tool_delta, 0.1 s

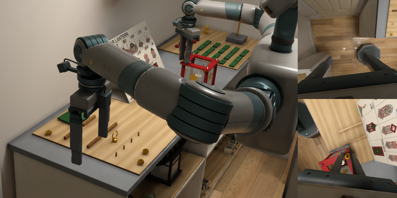R 238 872 2092, 0 100 -1, -54 1 84, 32. L -96 676 1012, 0 100 0, 38 0 93, 128. Base. Camera 1068, 4 47 88, 100 -8 0

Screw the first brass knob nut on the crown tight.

R500500500500500427500 L500500500
